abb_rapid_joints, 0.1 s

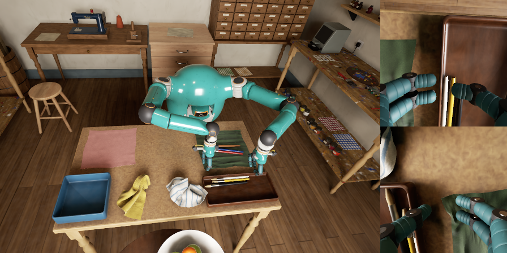R joints 126 46 -88 101 -85 79 83, 504 -18 50, 13 0 -99, -99 1 -13, 34, tips 0 -26 145, 12 25 147, -12 25 146. L joints 113 67 -75 91 -82 90 50, 565 215 69, 0 -1 -100, 100 0 0, 18, tips 0 18 129, 12 -17 131, -12 -17 131. Torso joints 372. Base. Camera 1189 -264 1000, -71 14 -69, 13 99 7
T_ROB_R: MoveAbsJ [126.0,45.6,-87.5,100.7,-85.5,79.2,82.7], vmax, fine, tool0;
T_ROB_R: g_MoveTo 33.8;
T_ROB_R: Set_thumb [0.0,-25.9,145.2];
T_ROB_R: Set_index [11.5,24.9,146.6];
T_ROB_R: Set_middle [-11.5,25.0,146.5];
T_ROB_L: MoveAbsJ [113.0,67.3,-75.3,91.1,-81.7,89.7,49.7], vmax, fine, tool0;
T_ROB_L: g_MoveTo 18.1;
T_ROB_L: Set_thumb [0.0,18.3,129.4];
T_ROB_L: Set_index [11.5,-17.1,130.8];
T_ROB_L: Set_middle [-11.5,-16.5,130.6];
Set_torso [371.8];
Set_base [0.0,0.0,0.0];

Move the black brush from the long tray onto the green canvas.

T_ROB_R: MoveAbsJ [127.0,47.5,-86.3,103.2,-83.0,80.8,83.3], vmax, fine, tool0;
T_ROB_R: g_MoveTo 40.5;
T_ROB_R: Set_thumb [0.0,-29.9,145.2];
T_ROB_R: Set_index [11.5,28.9,146.6];
T_ROB_R: Set_middle [-11.5,28.5,146.5];
T_ROB_L: g_MoveTo 18.0;
T_ROB_L: Set_thumb [0.0,18.4,129.3];
T_ROB_L: Set_index [11.5,-17.2,130.8];
T_ROB_L: Set_middle [-11.5,-16.1,130.5];
